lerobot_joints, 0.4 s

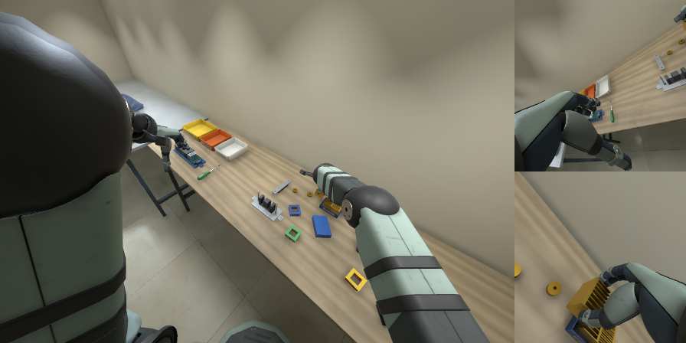R joints 102 -12 3 47 26 -23 26, 701 -163 90, 0 0 -100, 86 -51 0, 45, tips 13 10 105, 20 68 105, 5 68 105, -9 35 47. L joints 161 -17 -54 113 -55 -20 -2, 461 321 379, 0 0 -100, -100 0 0, 81, tips 13 10 103, 18 -89 104, 3 -89 105, -11 -90 102. Torso joints 746. Base. Camera 136 18 684, 71 15 -69, 21 -98 0
{"right_j1.pos": 102.3, "right_j2.pos": -12.3, "right_j3.pos": 2.7, "right_j4.pos": 47.5, "right_j5.pos": 26.5, "right_j6.pos": -23.2, "right_j7.pos": 25.7, "right_grip.pos": 56, "right_thumb_x.pos": 12.7, "right_thumb_y.pos": 9.8, "right_thumb_z.pos": 104.6, "right_index_x.pos": 19.8, "right_index_y.pos": 67.5, "right_index_z.pos": 105.2, "right_middle_x.pos": 4.9, "right_middle_y.pos": 67.7, "right_middle_z.pos": 105.2, "right_ring_x.pos": -8.8, "right_ring_y.pos": 35.4, "right_ring_z.pos": 47.1, "left_j1.pos": 160.6, "left_j2.pos": -17.1, "left_j3.pos": -53.9, "left_j4.pos": 113.3, "left_j5.pos": -54.9, "left_j6.pos": -20.0, "left_j7.pos": -2.2, "left_grip.pos": 100, "left_thumb_x.pos": 12.6, "left_thumb_y.pos": 10.3, "left_thumb_z.pos": 103.3, "left_index_x.pos": 17.7, "left_index_y.pos": -89.0, "left_index_z.pos": 104.3, "left_middle_x.pos": 3.4, "left_middle_y.pos": -89.5, "left_middle_z.pos": 105.3, "left_ring_x.pos": -10.5, "left_ring_y.pos": -90.1, "left_ring_z.pos": 102.1, "t1.pos": 746.0, "forward.pos": 0.0, "left.pos": 0.0, "turn_left.pos": 0.0}

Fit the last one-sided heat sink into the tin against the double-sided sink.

{"right_j1.pos": 102.6, "right_j2.pos": -12.3, "right_j3.pos": 3.0, "right_j4.pos": 49.7, "right_j5.pos": 26.8, "right_j6.pos": -21.3, "right_j7.pos": 26.1, "right_grip.pos": 38, "right_thumb_x.pos": 14.8, "right_thumb_y.pos": 39.9, "right_thumb_z.pos": 97.5, "right_index_x.pos": 18.7, "right_index_y.pos": 51.8, "right_index_z.pos": 102.4, "right_middle_x.pos": 4.5, "right_middle_y.pos": 52.5, "right_middle_z.pos": 101.3, "right_ring_x.pos": -8.8, "right_ring_y.pos": 35.4, "right_ring_z.pos": 47.0, "left_j1.pos": 160.6, "left_j2.pos": -17.0, "left_j3.pos": -53.9, "left_j4.pos": 113.4, "left_j5.pos": -54.9, "left_j6.pos": -20.0, "left_j7.pos": -2.2, "left_grip.pos": 100, "left_thumb_x.pos": 12.6, "left_thumb_y.pos": 10.3, "left_thumb_z.pos": 103.3, "left_index_x.pos": 17.7, "left_index_y.pos": -89.0, "left_index_z.pos": 104.3, "left_middle_x.pos": 3.4, "left_middle_y.pos": -89.5, "left_middle_z.pos": 105.3, "left_ring_x.pos": -10.5, "left_ring_y.pos": -90.1, "left_ring_z.pos": 102.1, "t1.pos": 746.1, "forward.pos": 0.0, "left.pos": 0.0, "turn_left.pos": 0.0}
